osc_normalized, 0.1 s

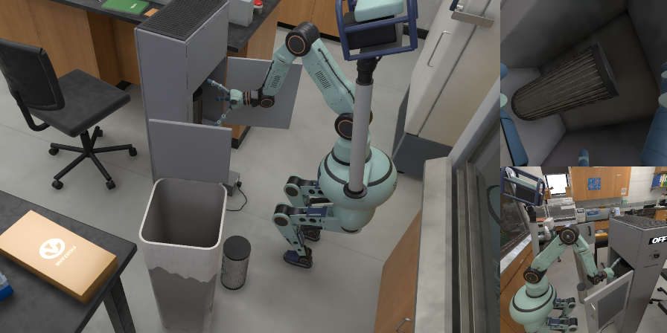R 590 -8 803, 92 33 -22, 40 -77 50, 142, tips 0 -108 128, 95 55 129, -95 55 129. Camera 21 1307 1869, 18 -68 -71, -93 -35 10

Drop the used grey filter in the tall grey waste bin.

[0.000, 0.000, 0.000, 0.000, 0.000, 0.000, -1.00, 0.000, 0.000, 0.000, -0.010, -0.003, 0.004, 0.010, -0.003, 0.004]
